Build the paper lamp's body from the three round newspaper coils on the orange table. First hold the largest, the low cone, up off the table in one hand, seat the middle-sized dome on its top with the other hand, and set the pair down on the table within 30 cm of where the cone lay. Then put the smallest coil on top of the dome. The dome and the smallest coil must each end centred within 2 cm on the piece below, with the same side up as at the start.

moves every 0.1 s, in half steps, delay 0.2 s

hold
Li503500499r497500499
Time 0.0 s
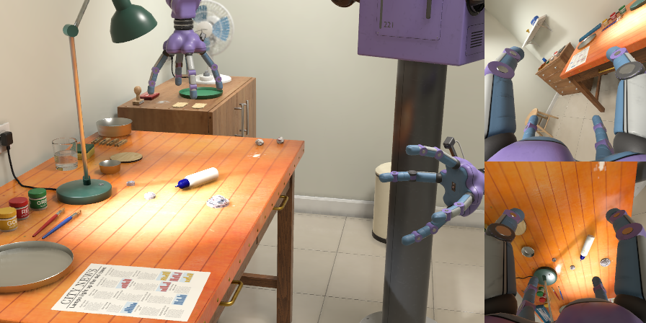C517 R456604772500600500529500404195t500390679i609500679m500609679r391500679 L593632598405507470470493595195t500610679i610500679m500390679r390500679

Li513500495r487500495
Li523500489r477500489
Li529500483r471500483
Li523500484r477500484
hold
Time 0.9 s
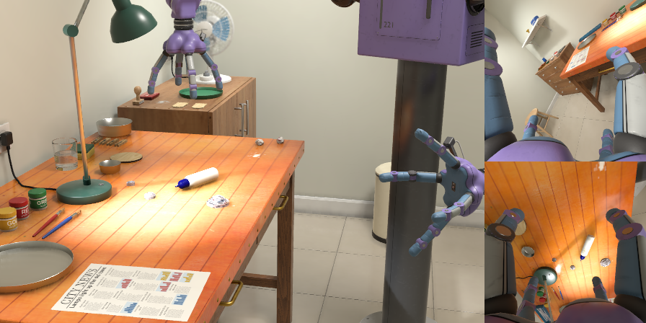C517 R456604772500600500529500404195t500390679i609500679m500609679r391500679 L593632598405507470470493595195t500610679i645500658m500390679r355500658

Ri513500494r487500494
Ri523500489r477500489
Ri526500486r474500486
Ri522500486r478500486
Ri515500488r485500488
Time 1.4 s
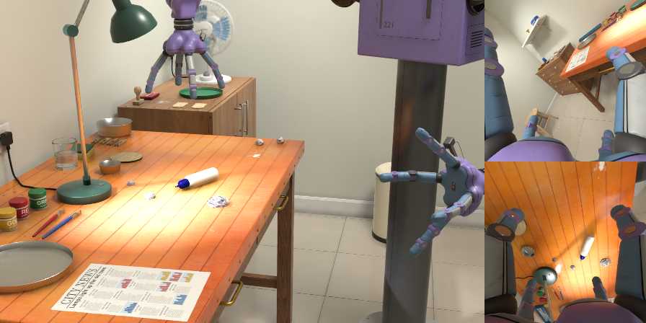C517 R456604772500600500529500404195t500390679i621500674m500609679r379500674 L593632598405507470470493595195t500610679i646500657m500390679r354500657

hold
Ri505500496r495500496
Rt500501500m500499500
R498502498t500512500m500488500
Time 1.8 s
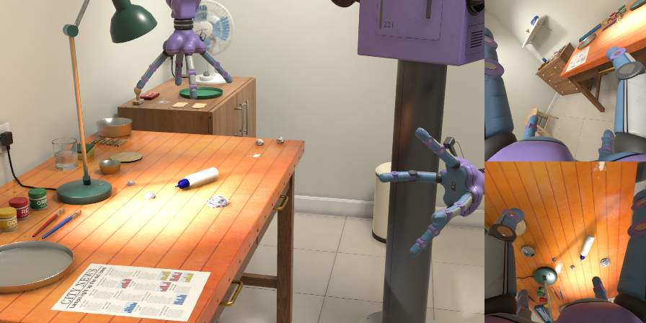C517 R456604772500600500529500404195t500390679i644500659m500609679r356500659 L593632598405507470470493595195t500610679i646500657m500390679r354500657

R495504493
R493504493t500511500m500489500
Rt500506499m500490499
Rt500505500m500489500
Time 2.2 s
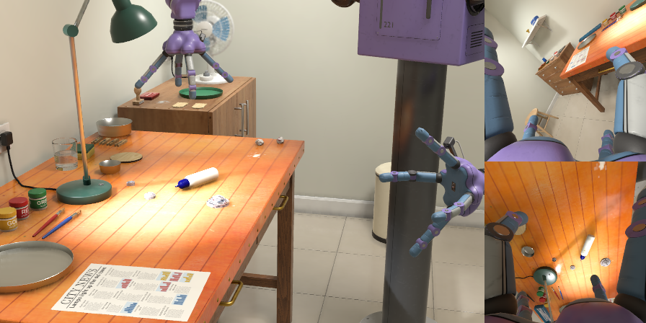C517 R455604771500600500529500404180t500400679i646500657m500599679r354500657 L593632598405507470470493595195t500610679i646500657m500390679r354500657

Rt500505500m500489500
Rt500507500m500489500
Rt500508500m500496500
Rt500508500m500496500
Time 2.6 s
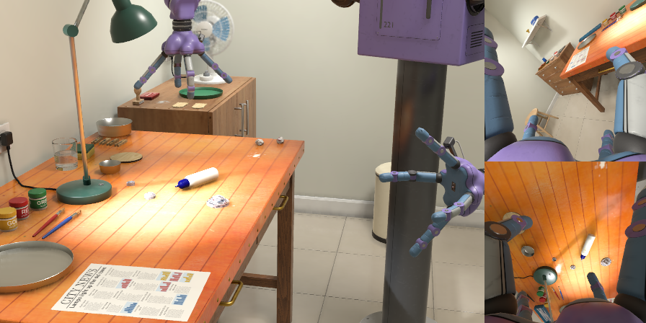C517 R455605771500600500529500404160t500408679i646500658m500587679r354500658 L593632598405507470470493595195t500610679i646500657m500390679r354500657

Rm500499500
R500500498t500501501i499500501m500489500r501500501
R501502496498498500500t500499500i499500500m500498500r501500500
R502504492494496499500t500503500
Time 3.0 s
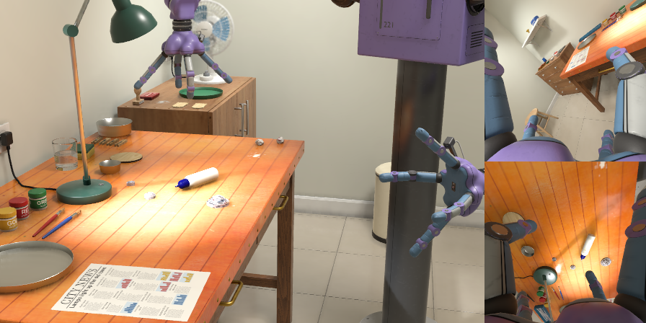C517 R455605771500600500529500404145t500417679i646500658m500581679r354500658 L593632598405507470470493595195t500610679i646500657m500390679r354500657

R504506489492494498500i501500499m500504500r499500499
R503506484490492500500i503500497r497500497
R504508480488490500500i503500497r497500497
R504510478484488499500i505500496r495500496
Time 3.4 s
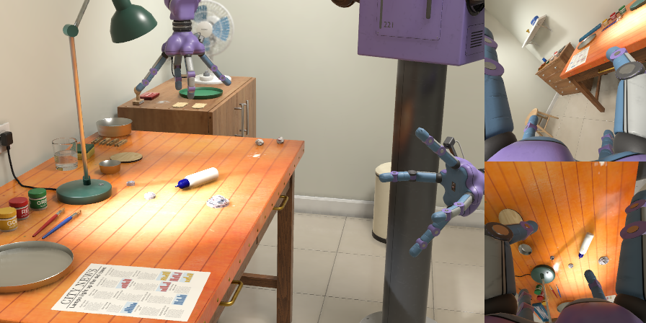C517 R455605769501600497532497405140t500419679i641500662m500579679r359500662 L593632598405507470470493595195t500610679i646500657m500390679r354500657

R505510473482488498500
R506508469480488500500i505500496r495500496
R505508464477486502500i504500497r496500497
R504508462475484503500i502500498r498500498
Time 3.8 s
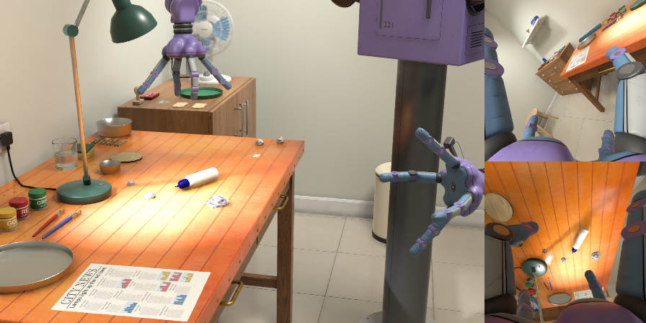C517 R456607764502599486539486409140t500420679i643500660m500579679r357500660 L593632598405507470470493595195t500610679i646500657m500390679r354500657

R504506458473484503500
R505504454471484504500
R504500452468484508500i502500498r498500498
R502498449467484510500
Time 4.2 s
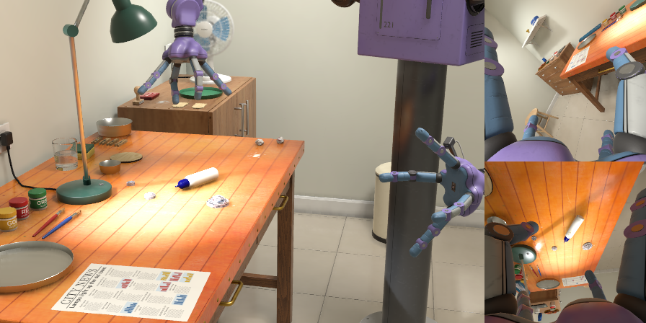C517 R458609755503595469550472418140t500420679i645500659m500579679r355500659 L593632598405507470470493595195t500610679i646500657m500390679r354500657

R500494449465484511500
R496490446462486515500
R494484446462488517500
R490482447462490519500
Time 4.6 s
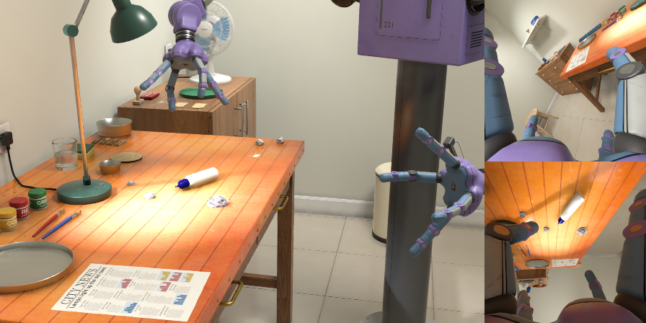C517 R458608744502585448562458433140t500420679i644500659m500579679r356500659 L593632598405507470470493595195t500610679i646500657m500390679r354500657

R488478449461494521500
R483474452460498525500
R478470455462500527500
R475468460464504529500
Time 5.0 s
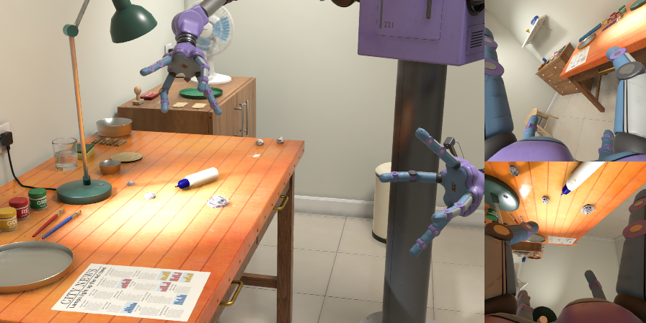C517 R456603732496568427572451451140t500420679i644500659m500579679r356500659 L593632598405507470470493595195t500610679i646500657m500390679r354500657

R472468466465508530500
R469468473467512530500
R465468481469516531500
R461472490473522531500
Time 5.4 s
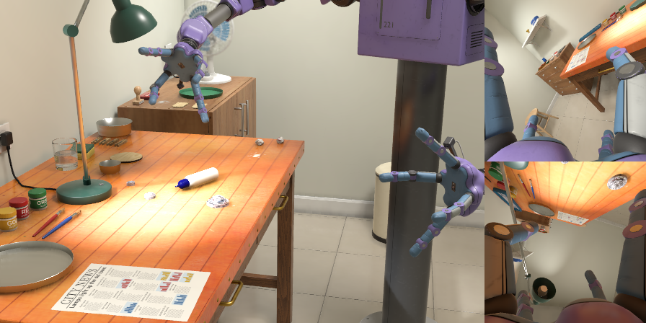C517 R451596723483545412582456462140t500420679i644500659m500579679r356500659 L593632598405507470470493595195t500610679i646500657m500390679r354500657

R458476496476526530500
R456482504480528529500
R457488512487532526500
R460496518491536523500
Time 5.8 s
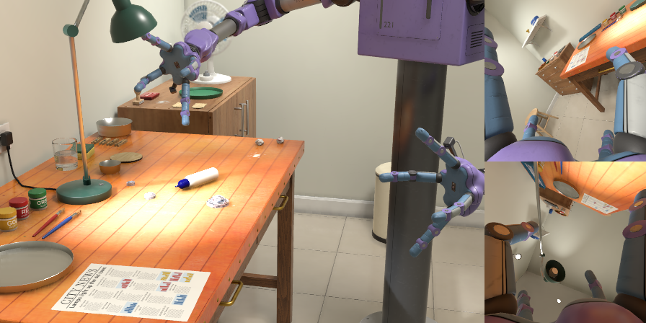C517 R442588720463521410585468458140t500420679i644500659m500579679r356500659 L593632598405507470470493595195t500610679i646500657m500390679r354500657

R463506523496538520500
R466518528501538516500
R469528531506538511500
R475538532511538506500
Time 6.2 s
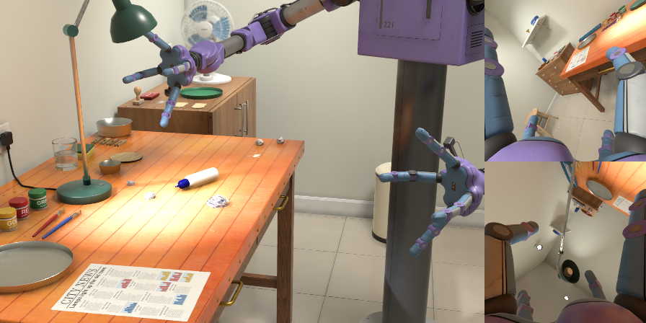C517 R432587724439506421577479439140t500420679i644500659m500579679r356500659 L593632598405507470470493595195t500610679i646500657m500390679r354500657

R484546529516536501500
R492556531521534498500
R496560530525532495500
R498560530529528489500
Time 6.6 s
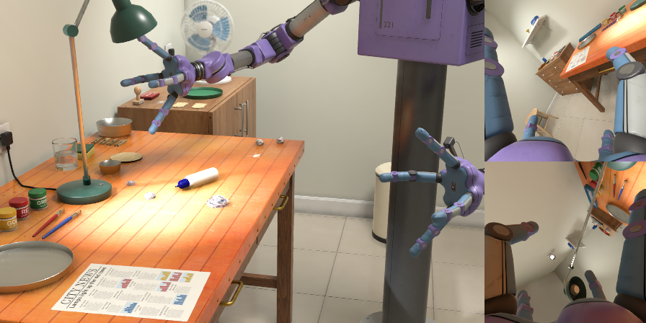C517 R426594731420508441558489420140t500420679i644500659m500579679r356500659 L593632598405507470470493595195t500610679i646500657m500390679r354500657

R497556534529526485500
R495550538529524485500
R492542541531522486500
R491536543532522484500
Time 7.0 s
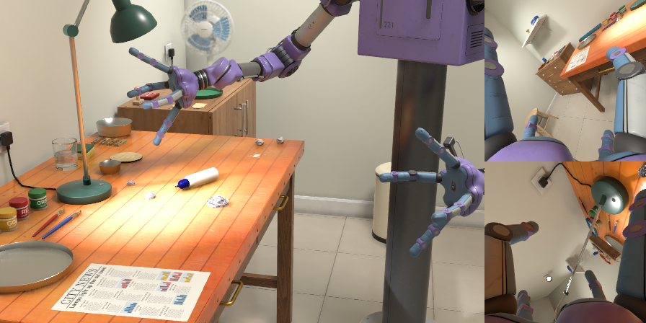C517 R425608739410523462540504408140t500420679i644500659m500580679r356500659 L593632598405507470470493595195t500610679i646500657m500390679r354500657

R493530544530520482500
R500528543530516482500
R502526541530514482500
R506526540531512480500
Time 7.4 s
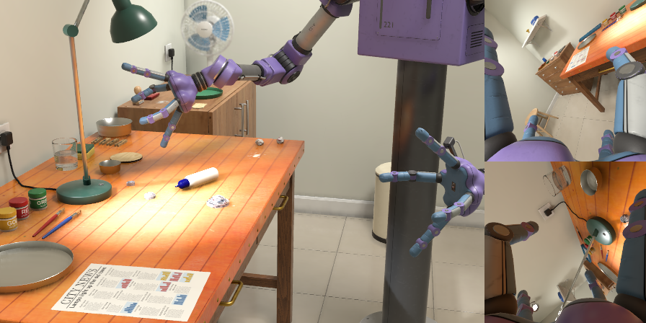C517 R423617749410540483527522406140t500420679i644500659m500580679r356500659 L593632598405507470470493595195t500610679i646500657m500390679r354500657

R509522536531510480500
R514520533531508480500
R516516530531504480500
R517514528529502479500
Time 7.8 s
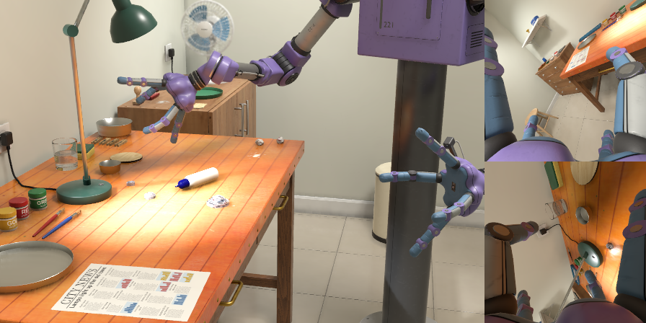C517 R425623758416555501524539411140t500420679i644500659m500580679r356500659 L593632598405507470470493595195t500610679i646500657m500390679r354500657

R517512526527502479500
R520508522527500479500
R520506522527498479500
R518504520525496478500
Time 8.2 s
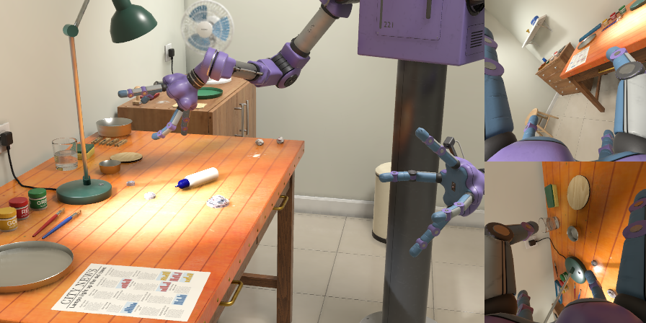C517 R429626765425565515530553421140t500420679i644500659m500580679r356500659 L593632598405507470470493595195t500610679i646500657m500390679r354500657

R517502516524494480500
R516498509522492480500
R516494501519488477500
R512488490515482478500
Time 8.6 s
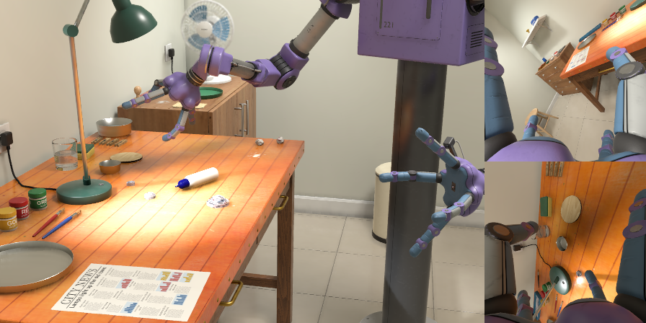C517 R434628770435572526542562433140t500420679i644500659m500580679r356500659 L593632598405507470470493595195t500610679i646500657m500390679r354500657

R506484479508480481500
R502482470503478484500
R499482463499478485500
R500480461494478489500
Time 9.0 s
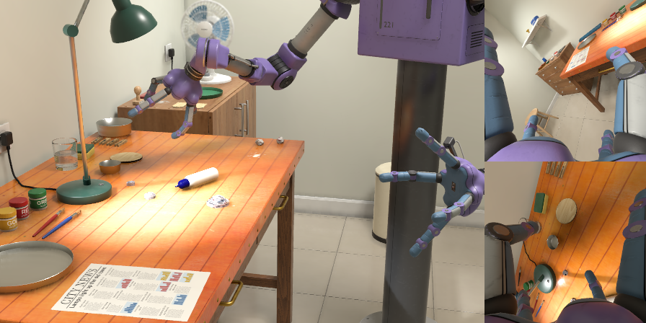C517 R437626768443578526559561447140t500420679i644500659m500580679r356500659 L593632598405507470470493595195t500610679i646500657m500390679r354500657

R499480463492480490500
R501480465491480492500
R500482467493482495500
R500484471493486496500
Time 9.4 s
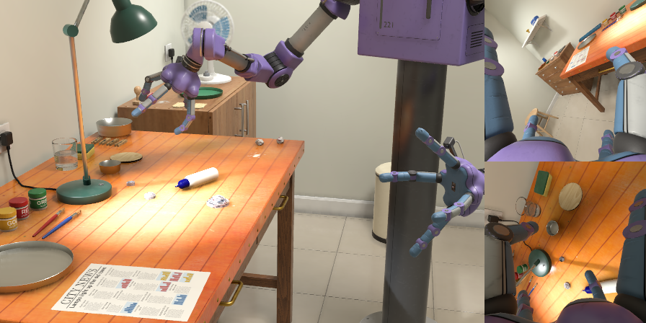C517 R437622760447584515572554456140t500420679i644500659m500580679r356500659 L593632598405507470470493595195t500610679i646500657m500390679r354500657

R501484476493488496500
R500486480495490497500
R501490484496492497500
R500494490496494497500
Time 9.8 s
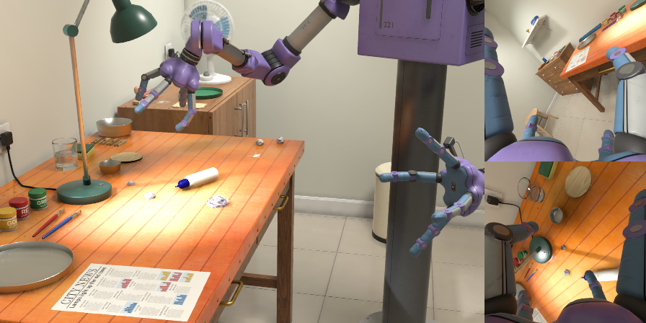C517 R437618753449586505579549462140t500420679i644500659m500580679r356500659 L593632598405507470470493595195t500610679i646500657m500390679r354500657

R501496496
hold
hold
hold
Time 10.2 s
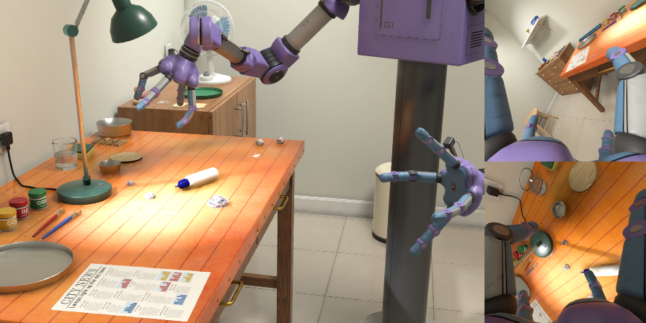C517 R437616750450587501581547465140t500420679i644500659m500580679r356500659 L593632598405507470470493595195t500610679i646500657m500390679r354500657

R484516491502496500500
R465532483506490501500
R446546473508486500500
R435556469510482500500
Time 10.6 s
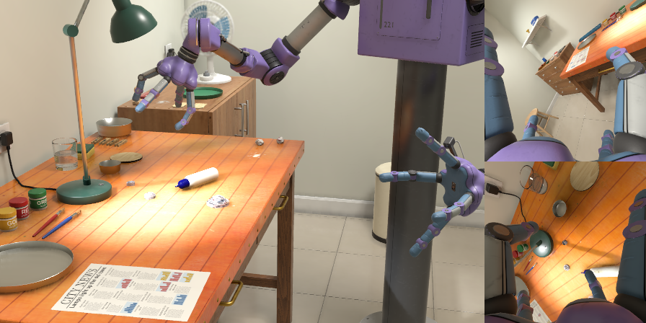C517 R435619749450587501582547467140t500420679i644500659m500580679r356500659 L593632598405507470470493595195t500610679i646500657m500390679r354500657

R428562463512480502500
R427562465512480502500
R427562465510480502500
R431560466509480504500
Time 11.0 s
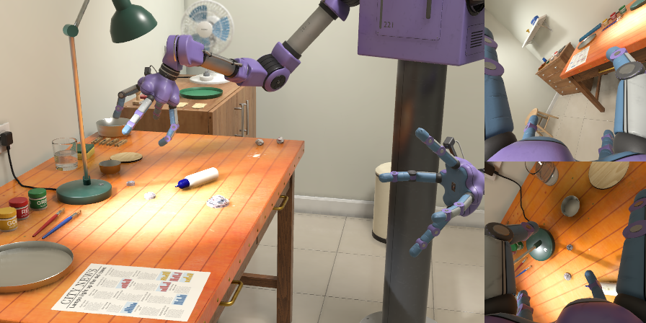C517 R421631742451587501586548482140t500420679i644500659m500580679r356500659 L593632598405507470469493595195t500610679i646500657m500390679r354500657

R443550470509484504500
R458536477507488504500
R476520489
R493508496
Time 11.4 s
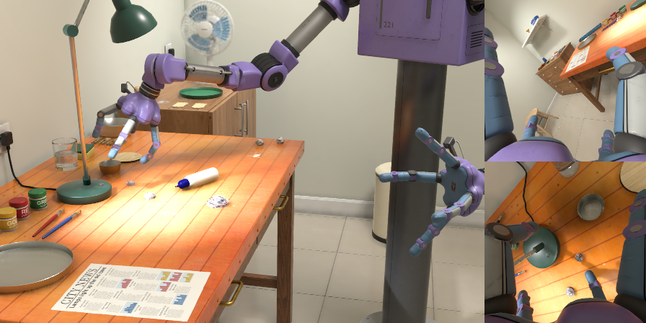C517 R407642735451587501587549497140t500420679i644500659m500580679r356500659 L593632598405507470469493595195t500610679i646500657m500390679r354500657

hold
hold
R504494501501500516500
R510486500500500529500
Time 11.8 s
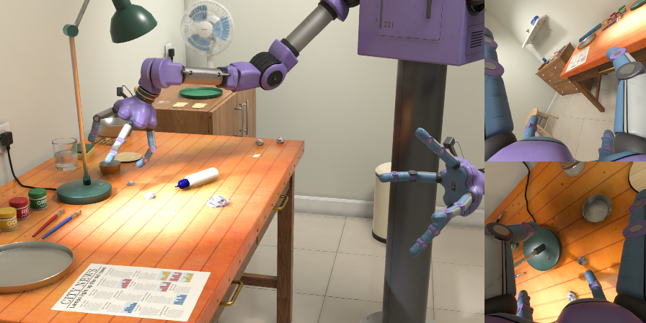C517 R405644735450587501587550498140t500420679i644500659m500580679r356500659 L593632598405507470470493595195t500610679i646500657m500390679r354500657

R510490500500500522500
hold
hold
R500500500
